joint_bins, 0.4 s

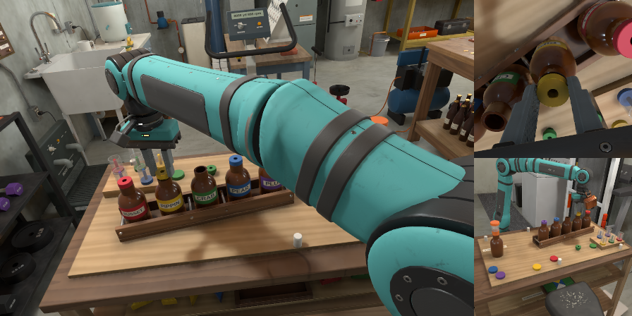R joints -50 4 88 0 87 50, 473 489 166, 0 0 -100, 1 100 0, 30. Camera -32 201 553, 81 18 -56, 15 -98 -8

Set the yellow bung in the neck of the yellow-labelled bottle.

128 128 126 128 130 128 105
